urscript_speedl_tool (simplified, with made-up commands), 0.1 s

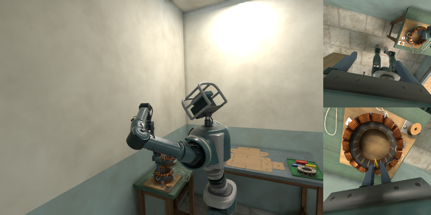R -63 679 1412, -1 100 0, 8 0 -100, 17. L -105 324 1049, 0 100 0, 49 0 87, 110. Base. Camera 791, -1 11 99, 100 5 0

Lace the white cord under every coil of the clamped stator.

right: speedl(in_tool([0.009, -0.005, 0.091, 0.01, 0.11, -0.17]), a=5)
right: rq_move(215)
left: speedl(in_tool([0.000, 0.000, 0.000, 0.00, 0.00, 0.00]), a=5)
left: rq_move(0)
set_base([0.000, 0.000, 0.00])
